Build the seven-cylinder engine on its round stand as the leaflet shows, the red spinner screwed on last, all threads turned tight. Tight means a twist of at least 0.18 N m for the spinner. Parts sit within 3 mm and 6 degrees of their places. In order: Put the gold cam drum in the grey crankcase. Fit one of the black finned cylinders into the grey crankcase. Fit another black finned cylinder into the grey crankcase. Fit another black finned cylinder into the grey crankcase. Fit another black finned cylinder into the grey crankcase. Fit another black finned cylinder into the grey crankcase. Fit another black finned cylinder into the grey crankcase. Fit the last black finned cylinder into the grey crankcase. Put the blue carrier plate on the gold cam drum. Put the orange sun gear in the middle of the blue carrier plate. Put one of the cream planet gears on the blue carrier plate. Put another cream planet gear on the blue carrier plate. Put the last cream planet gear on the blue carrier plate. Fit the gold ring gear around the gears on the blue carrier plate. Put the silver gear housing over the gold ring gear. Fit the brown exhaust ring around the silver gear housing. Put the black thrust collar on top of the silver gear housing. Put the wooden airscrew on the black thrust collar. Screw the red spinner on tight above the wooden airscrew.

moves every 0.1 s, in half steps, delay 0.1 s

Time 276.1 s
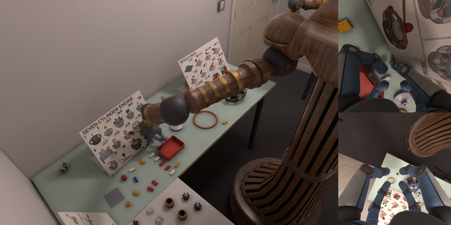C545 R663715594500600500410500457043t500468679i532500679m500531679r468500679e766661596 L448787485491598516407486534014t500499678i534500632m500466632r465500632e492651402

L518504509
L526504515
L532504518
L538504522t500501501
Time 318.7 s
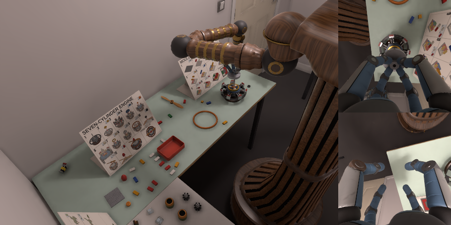C545 R657763615500600500403500524083t500449678i552500679m500551678r448500679e759688591 L586737577500600500400500494022t500522678i522500679m500480678r481500679e503653513

L509530502
L500520497
L498510496t501488494i478502488r517500491e502500501
L500504497e502500501
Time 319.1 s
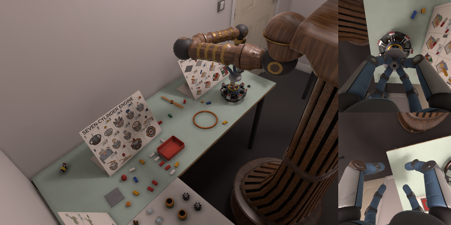C545 R657763614500600500403500524083t500449678i552500679m500551678r448500679e759688591 L588743578500600500400500495022t500522678i522500679m500480678r481500679e506657516

Le502502501
L500500497
hold
Lt501487493m502517490r516501491
hold
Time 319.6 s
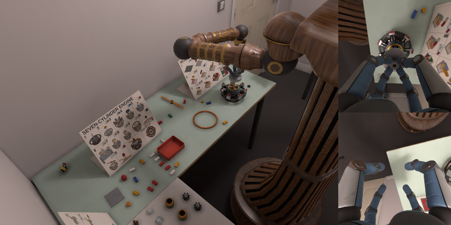C545 R657763614500600500403500524083t500449678i552500679m500551678r448500679e759688590 L588744578500600500400500495022t500522679i522500679m500480678r481500679e506657516

hold
L498498496
L497498495
hold
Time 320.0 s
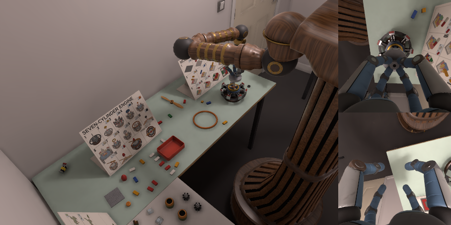C545 R657763614500600500403500524083t500449678i552500679m500551678r448500679e759688590 L588743578500600500400500495022t500522678i522500679m500480678r481500679e506657516

hold
hold
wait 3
L499504502499500502500
L499512504
